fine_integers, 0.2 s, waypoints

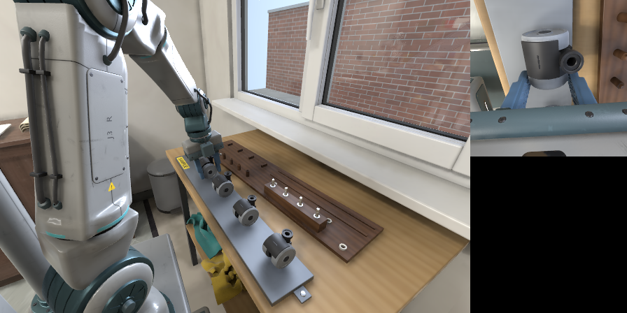R 332 301 45, 14 0 -99, 99 6 14, 49. Camera 161 -264 407, 37 80 -47, 90 -43 -3
33242,30099,4545,20765,22098,1462,4872

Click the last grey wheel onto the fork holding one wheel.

33233,30965,4533,20783,22092,1474,3576
